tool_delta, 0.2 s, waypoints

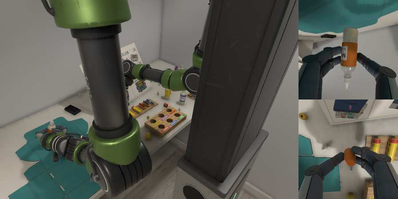R -131 668 844, -7 99 10, 61 -4 79, 12, tips 0 -14 143, 12 14 146, -12 15 146. L -386 622 659, -44 36 82, -90 -23 -38, 25, tips 0 23 145, 12 -20 146, -12 -18 146. Base. Camera 1545, 2 57 82, 100 -3 0

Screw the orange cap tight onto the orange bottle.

R507486460490535459488t500516493i500486495m500483493 L500500500500500500485t500485496i500513496m500512496 B500500500
